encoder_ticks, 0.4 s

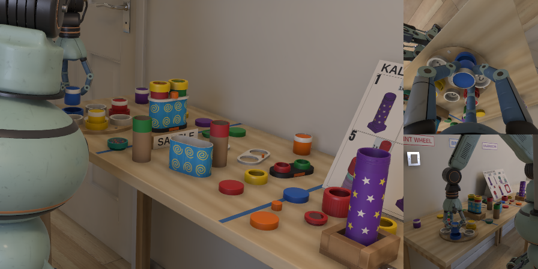R joints -51 34 113 -14 28 43, 262 359 79, 0 0 -100, 94 34 0, 33, tips 0 -29 145, 10 6 145, -28 17 146. Torso joints 261. Base. Camera -523 -990 451, 66 68 -30, 73 -68 6
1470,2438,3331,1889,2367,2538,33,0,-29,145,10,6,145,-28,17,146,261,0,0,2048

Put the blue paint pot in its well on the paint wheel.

1467,2447,3337,1871,2350,2558,18,0,-10,137,-7,-3,135,-3,-2,132,261,0,0,2048
